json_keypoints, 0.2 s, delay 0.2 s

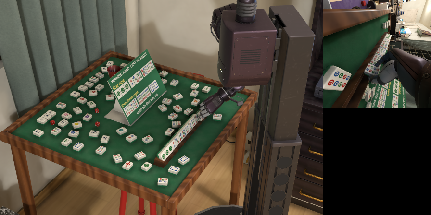R 127 -268 49, 57 -40 -72, 57 82 0, 18, tips 13 17 104, 13 58 106, 6 38 53, -8 36 47, -18 35 43. Base. Camera 476 1558 1367, -8 -82 -57, -100 10 0
{"arm": {"points": [58.8, -220.2, 134.8, 116.6, -283.6, 48.8, 138.3, -252.6, 48.8], "thumb": [13.1, 17.3, 104.4], "index": [13.0, 57.8, 105.7], "middle": [5.7, 37.9, 53.1], "ring": [-8.4, 35.7, 46.8], "little": [-18.4, 35.5, 42.5]}, "base": [0.0, 0.0, 0.000]}

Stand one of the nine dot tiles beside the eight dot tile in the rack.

{"arm": {"points": [72.9, -237.0, 187.3, 112.4, -305.5, 93.4, 142.4, -263.0, 89.5], "thumb": [13.0, 8.8, 104.5], "index": [13.0, 70.7, 105.7], "middle": [5.7, 36.9, 60.4], "ring": [-8.4, 34.7, 51.0], "little": [-18.3, 33.9, 45.7]}, "base": [-0.1, 0.0, 0.000]}
